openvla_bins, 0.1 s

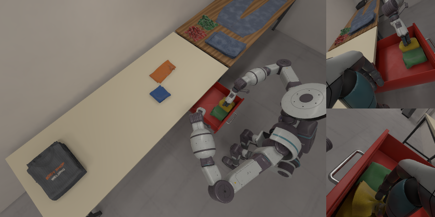R 637 -49 1659, 3 36 93, -67 70 -25, 6, tips 22 47 151, 30 72 153, 6 74 153. L 285 79 1345, -2 43 90, -42 82 -40, 44, tips 21 -26 153, 30 -90 154, 6 -90 154. Base. Camera 2178, 2 -43 -90

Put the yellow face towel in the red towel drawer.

132 126 133 134 133 126 0 128 128 128 128 128 128 128 128 128 128 128 128 128 128 128 95 128 128 128 128 128 128 128 128 128 128 128 128
